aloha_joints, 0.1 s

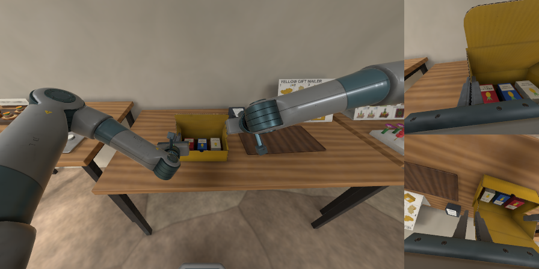R joints 115 37 -111 136 -126 80 97, 604 -144 210, 72 1 -70, -10 99 -9, 20. L joints 98 25 -128 129 6 -96 127, 668 121 123, 96 2 -28, 3 -100 3, 2. Torso joints 608. Base. Head 0 39. Camera 141 0 564, 77 0 -64, 0 -100 0
[1.711, 0.439, -2.226, 2.256, 0.102, -1.678, 2.209, 0.02, 2.010, 0.637, -1.930, 2.367, -2.199, 1.400, 1.699, 0.16, 0.608, 0.000, 0.000, 0.000, -0.001, 0.685]

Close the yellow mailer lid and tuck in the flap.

[1.711, 0.442, -2.226, 2.256, 0.107, -1.670, 2.209, 0.02, 2.070, 0.668, -1.927, 2.312, -2.040, 1.335, 1.493, 0.16, 0.608, 0.000, 0.000, 0.000, -0.002, 0.686]
